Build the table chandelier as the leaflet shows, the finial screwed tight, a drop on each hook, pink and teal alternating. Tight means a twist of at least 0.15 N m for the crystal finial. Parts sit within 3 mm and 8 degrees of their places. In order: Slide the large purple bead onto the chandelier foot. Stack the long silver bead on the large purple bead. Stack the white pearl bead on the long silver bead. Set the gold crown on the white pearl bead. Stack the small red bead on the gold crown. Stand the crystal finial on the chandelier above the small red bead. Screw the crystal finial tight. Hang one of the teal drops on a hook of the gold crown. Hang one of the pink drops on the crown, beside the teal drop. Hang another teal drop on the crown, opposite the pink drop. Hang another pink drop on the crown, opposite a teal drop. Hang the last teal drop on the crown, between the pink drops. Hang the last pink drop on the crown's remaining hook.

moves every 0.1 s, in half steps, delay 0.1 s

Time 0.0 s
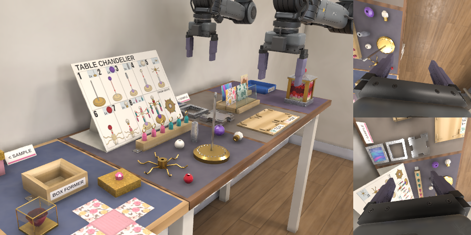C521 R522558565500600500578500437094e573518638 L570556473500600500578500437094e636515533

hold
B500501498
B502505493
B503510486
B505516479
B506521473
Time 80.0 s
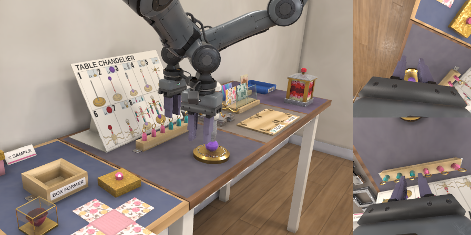C521 R496603525500600500437500423032e576508507 L515592449500600500412500548032e485495385

R500518500
R500508500
hold
R500502500
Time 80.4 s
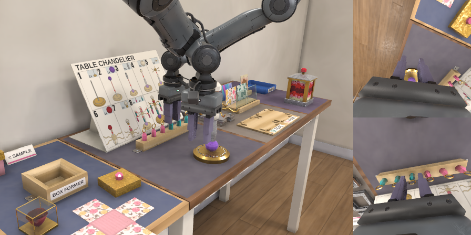C521 R496607525500600500437500423032e572506508 L515592449500600500412500548032e485495385

hold
hold
R500502500500500500492
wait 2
R500482500 L487500515500484500500
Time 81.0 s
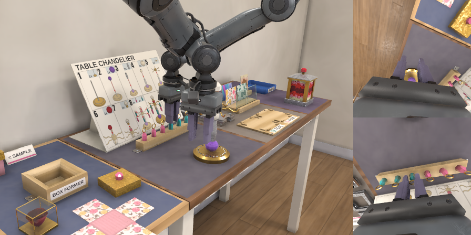C521 R496607525500600500437500423017e572506508 L515592449500600500412500548032e485495385

R502460500 L474498532500470500500
R504442501500506500500 L468498542500464500500
R508434500500514500500 L464500543500464500500
R521436495500522500500 L465500545500464500500
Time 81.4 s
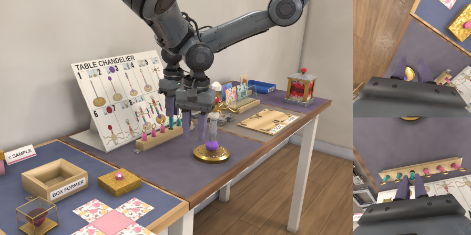C521 R497599525500600500435500424017e578510506 L510592455500600500405500531032e485496388

R541444491500530500500 L463500545500464500500
R557456488500534500500 L465500545500464500500
R560464485500536498500 L463500545500466500500
R561470479500536498500 L463502545500466502500
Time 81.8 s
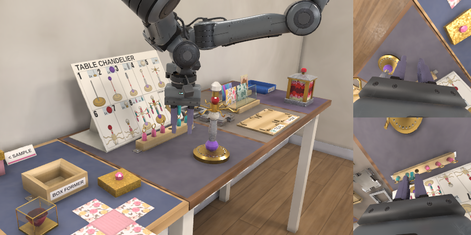C521 R504587523499600500421500438017e591515502 L502592465500600500400500504032e486498395

R561474472500536500500 L463502545500464502500
R555484461500536500500 L467502544500464500500
R543492454500532498500 L465502545500464500500
R529496457500520498500 L462502543500466500500
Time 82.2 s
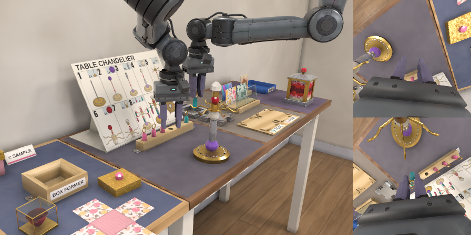C521 R516582518499600500409499459017e605519500 L496592473500600500402500480032e488500404

R519500465 L462504543500466500500
R508502480 L463504545500464502500
L463504545500464502500
L465508545500466500500
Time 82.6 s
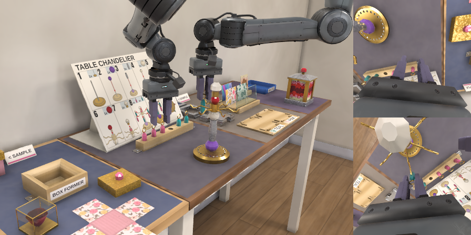C521 R522581509500600500404500470017e610519500 L488593483501600499411500455032e489500413

L465510545500466500500
L466510542500464502500
L469514537500466502500
L475520528500478502500
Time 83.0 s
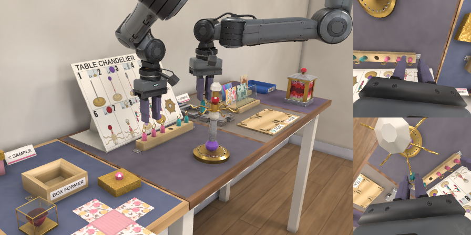C521 R522581509500600500404500470017e610519500 L479595494500600499429500430032e491499425

L484520520500490500500
L492514508500496500500
hold
hold
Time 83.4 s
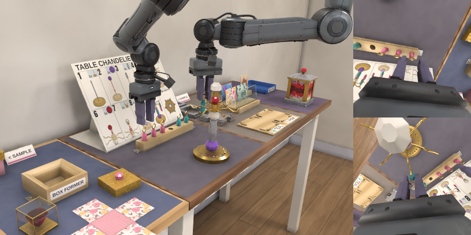C521 R522581509500600500405500470017e610519500 L475599499500600499437500422032e493497433

L500500500
hold
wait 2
R505502487 L500518500
R509506476 L500536500
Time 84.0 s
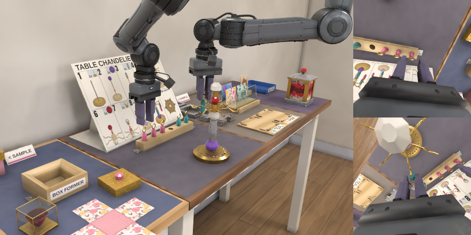C521 R522581509500600500405500470017e610519500 L475599499500600499437500422032e493497432

R509512474 L504538501
R506514480 L503528503502500500481
R504512483 L500518502
R505512485 L500510498
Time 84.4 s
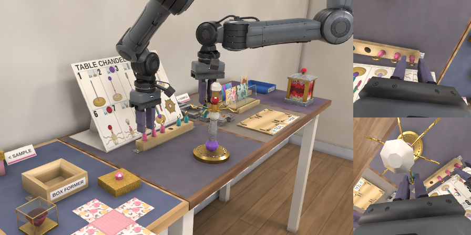C521 R523583504500600500404500470017e611520499 L475606499500600500437500422032e497497437

R502510489
R501506494500500500514
R501504496
R502502498 L500500500
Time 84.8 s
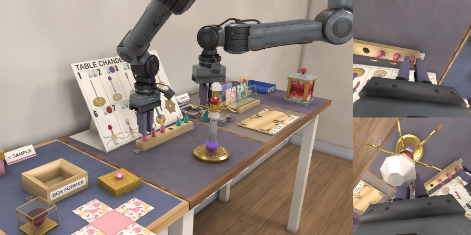C521 R524585502500600500405500470017e612520497 L475607499500600500437500422018e497497438

L500500500500500500492
hold
hold
hold
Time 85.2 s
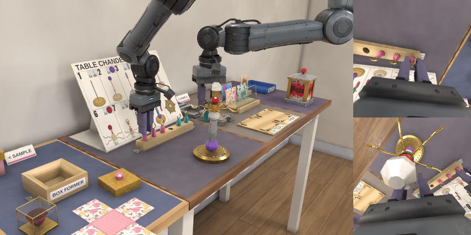C521 R524585501500600500405500470031e612520497 L475607499500600500437500422018e497497438

hold
R493484524500498500500 L500496500
R484470549500494500500 L500490500
R477472571500484500500 L498486502
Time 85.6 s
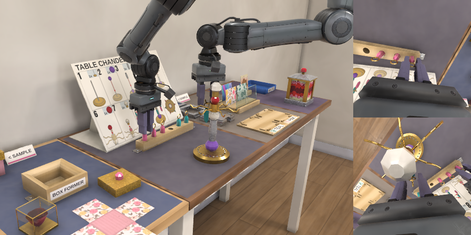C521 R523583505500600500405500469031e612520498 L475607499500600500437500422018e497497438

R473484582498472500500 L498484500e488496492
R472502586500466500500 L500484500e488496492
R469518585500466500500 L500482500e492498492
R473534582500466500500 L500484500
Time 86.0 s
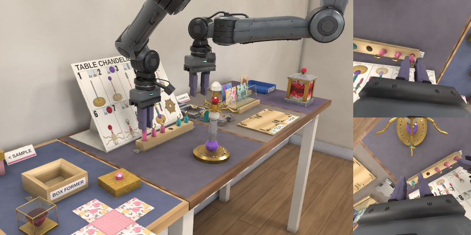C521 R517582522500600500413500450031e605519501 L475603499500600500437500422018e495497435

R474542575500464502500 L498484500
R476550569500464502500 L500484500
R479554556500468500500 L500484500
R487550536500476500500 L500484498500502500500
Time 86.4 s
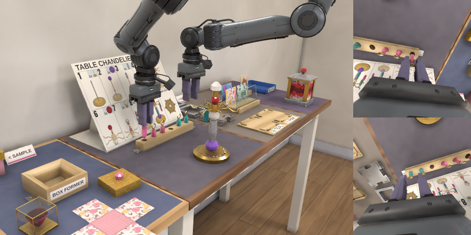C521 R512592538500600499430500429031e595516505 L475600499500600500437500422018e493497433

R494540518500486502500 L500484500500506500500
R499524506 L504486499500520500500
L504484501500532500500
R500500500502500500500 L502484500500538500500
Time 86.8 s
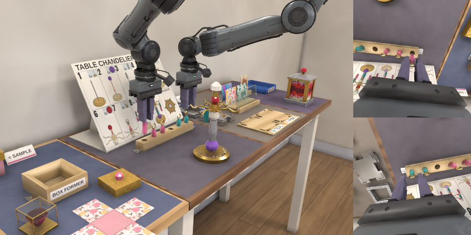C521 R510599542500600499437499423031e589514509 L476596499500600500429500429018e492496431

L502484500498538500500
L506486499498538500500
L508486500500538500500
L508486498500538500500
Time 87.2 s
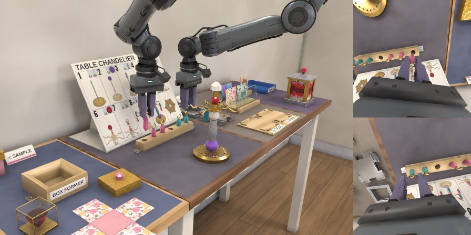C521 R510599542500600500437500423031e590514509 L476593499500600500412500453018e490494431

L508486498500538498500
L510488498500538498500
L512488497500538500500
L512488497500538500500
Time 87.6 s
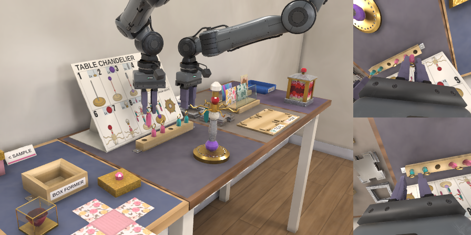C521 R510599542500600500437500423031e590514509 L478590498500600500402500480018e487493430

L512488499500540500500
L512490499500538500500
L512492497500538500500
L512490497500538500500
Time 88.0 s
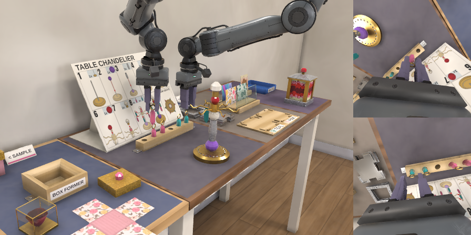C521 R510599542500600500437500423031e590514509 L481588498500600500400500510018e485492429

L512490497500538500500e488488501
L514490499500538500500e488486501
L514492499500538500500
L514492497500538500500
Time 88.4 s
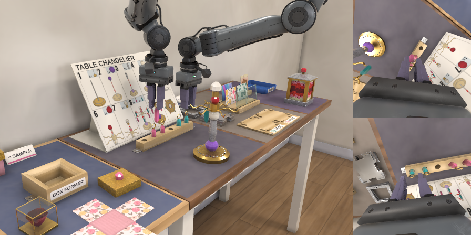C521 R510599542500600500437500423031e590514509 L484585498500600500408500538018e483489429

L514492497500538500500
R500500500 L514492497500538498500
L516494499500538498500
L514494499500538500500
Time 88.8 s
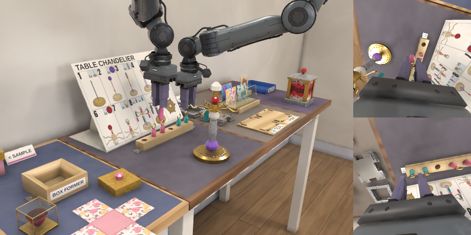C521 R510599542500600500437500423031e590514509 L487584497500600500423500564018e482488428

L514494499500538500500
L514494497500538500500
L516494497500538500500
L516496499500538500500
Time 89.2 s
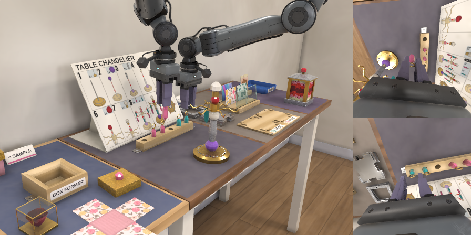C521 R510599542500600500437500423031e590514509 L490582496500600500445500583018e480486429

L516496499500538500500
L516496499500538500500
L516496497500538500500
L516498497500538500500
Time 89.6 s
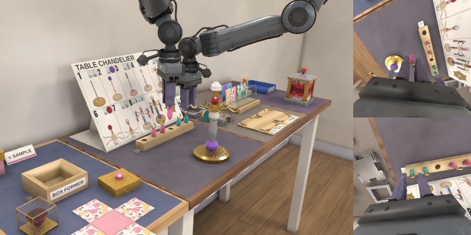C521 R510599542500600500437500423031e590514509 L494582496500600500471500596018e479485429

L516498497500538500500
L516498497500538500500
L516498497500538500500
L516498497500538500500
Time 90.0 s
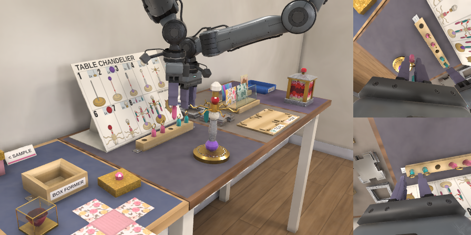C521 R510599542500600500437500423031e590514509 L497581495500600500500500600018e479483430

L516500497500536500500
L516500499500524500500
L516500499
L516500497
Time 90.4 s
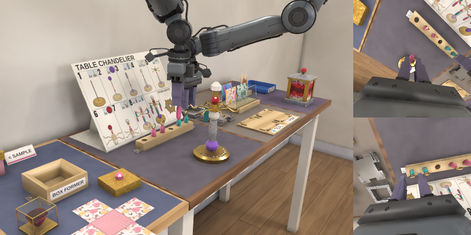C521 R510599542500600500437500423031e590514509 L501581495500600500522500598018e478482431

L513502495
L512502497
L510500498
L508500498
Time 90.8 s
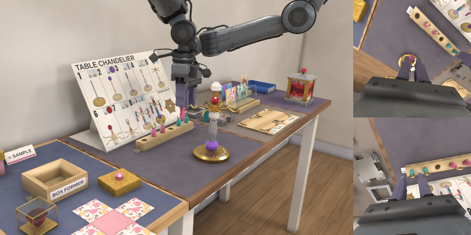C521 R510599542500600500437500423031e590514509 L503581494500600500521500598018e479483431

hold
hold
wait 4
R500520500 L514502497
R500536500 L525504494
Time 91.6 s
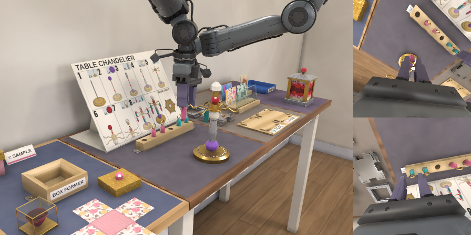C521 R510599542500600500437500423031e590514509 L504581494500600500521500598018e479483431

R500538500 L529510494
R500528500500500500481 L523514495
R500518500 L518514496
R500510500 L514512497
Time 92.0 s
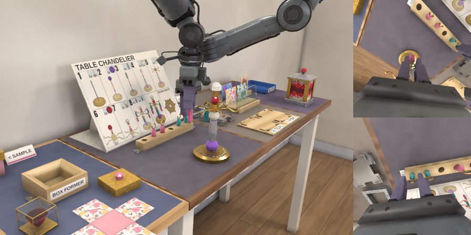C521 R510606542500600500437500423031e586513511 L510583493500600500521500598018e481485431

L510508498
L508506498500500500514
L506504499
hold
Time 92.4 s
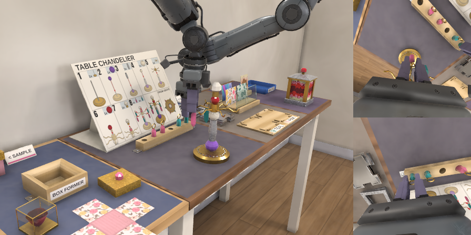C521 R510607542500600500437500423018e586512511 L512585492500600500521500598018e482487431

R500500500500500500492
hold
hold
hold
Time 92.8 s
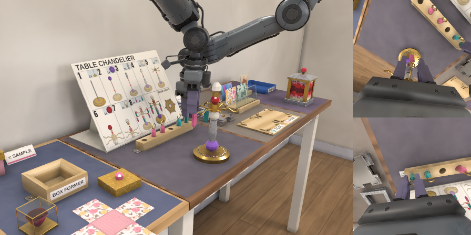C521 R510607542500600500437500423017e586512511 L512586492500600500521500598032e482487431

hold
hold
hold
hold
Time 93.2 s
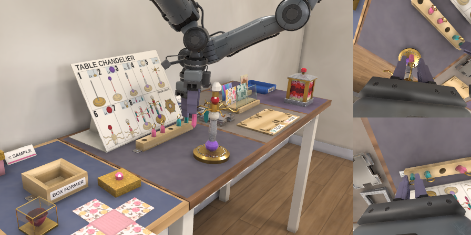C521 R510607542500600500437500423017e586512511 L512586492500600500521500598032e482487431

hold
hold
hold
hold
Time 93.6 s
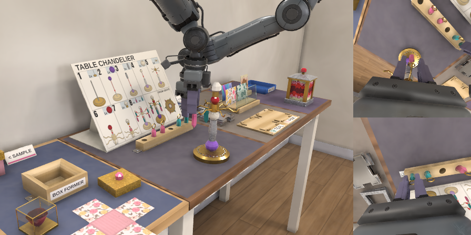C521 R510607542500600500437500423017e586512511 L512586492500600500521500598032e482487431

hold
hold
R500478500 L485488505
R502452500 L469478509
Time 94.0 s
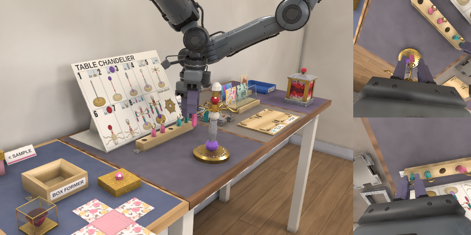C521 R510607542500600500437500423017e586512511 L512586492500600500521500598032e482487431

R513432493500496500500 L458474513500490500500e482478502
R533426481500490500500 L454480514500480500500
R558442467500486500500 L451488519500472500500
R578462454500486500500 L451498521500468500500
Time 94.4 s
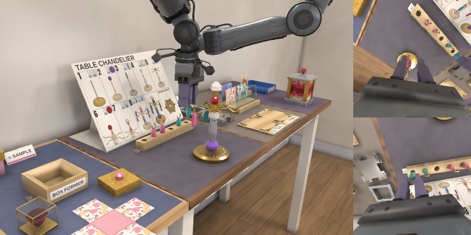C521 R514594540500600500439500420017e595516507 L504581495500600500514500599032e479483431

R587478448500484498500 L454508522500466500500
R588486444498484498500 L455518526500466500500
R585488440498484498500 L459526527500466500500
R580488437500484500500 L463530527500466500500
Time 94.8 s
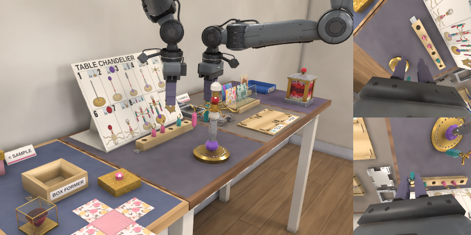C521 R531588529499600500449499414017e616520499 L493582500500600500489500599032e480483434

R572488429500484500500 L464534524500468500500
R567488424500484498500 L466538522500466500500
R560486417500484498500 L473540518500466502500
R551486413500484500500 L479540515500468502500
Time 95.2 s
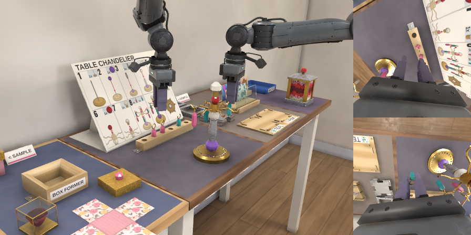C521 R546585516500600500458500409017e635518495 L486589505501600499467501594032e486485441

R543488409500484500500 L486538509502478502500
R533488407498484500500 L493534504502482500500
R515490409498484500500 L497520503500454500500
R495494421500486500500 L498506502500420500500
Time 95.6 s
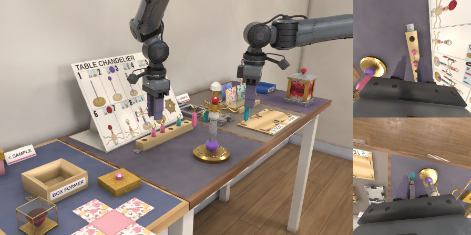C521 R557582494500600500471500404017e647515502 L482598507501600500447500585032e493488446

R475498452500492500500 L498500500500404502500
R465502481 L497500497498400502500
R474502495 L502500500500400500500
L502500502502400500500
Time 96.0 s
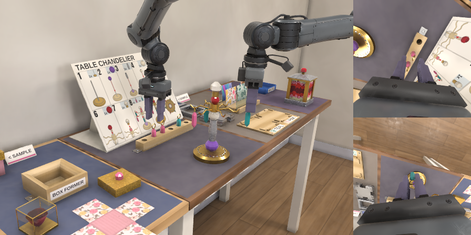C521 R553581483500600500478500403017e641516505 L482599507500600500405500533032e495491444

L500500500500398500500
L500500500500398500500e510514492
L500500502500400500500
L498500500500408500500
